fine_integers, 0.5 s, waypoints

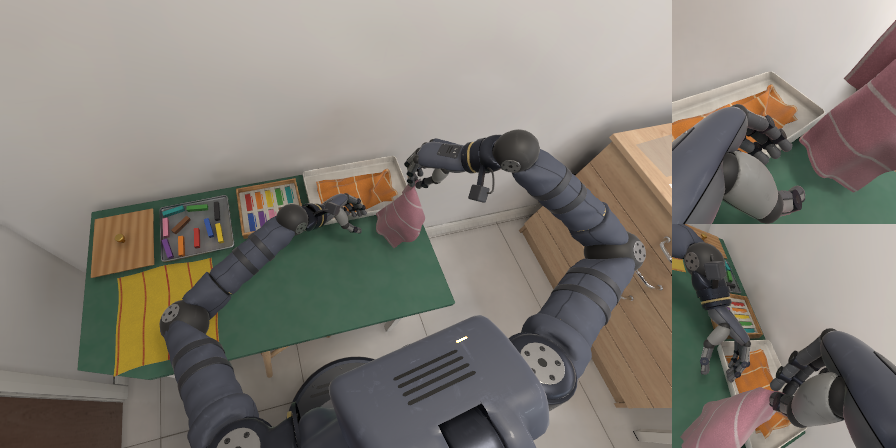R 490 -215 286, 12 12 -99, 71 68 17, 0, tips 15 39 124, 21 54 125, 4 55 125, -13 49 121, -27 51 109. L 524 -110 95, -34 -63 -70, -88 47 1, 40, tips 15 -20 124, 21 -74 125, 4 -75 125, -13 -74 122, -28 -76 109. Base. Camera 110 106 924, 45 -16 -88, -28 -96 3
48977,-21480,28570,12101,28241,2412,32,1506,3941,12437,2105,5413,12539,360,5532,12465,-1276,4910,12142,-2748,5090,10919,52442,-10992,9492,12366,-20589,5173,3990,1455,-1955,12387,2113,-7439,12534,373,-7452,12497,-1297,-7446,12179,-2789,-7623,10948,0,0,0

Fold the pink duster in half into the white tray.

48961,-21476,28557,12099,28245,2413,0,1503,4018,12365,2098,5401,12502,359,5524,12459,-1275,4971,12140,-2703,5156,10916,54818,-13490,9583,9376,-21670,3965,4007,1471,-1968,12389,2109,-7384,12530,375,-7457,12494,-1292,-7386,12177,-2780,-7612,10947,3,3,-2
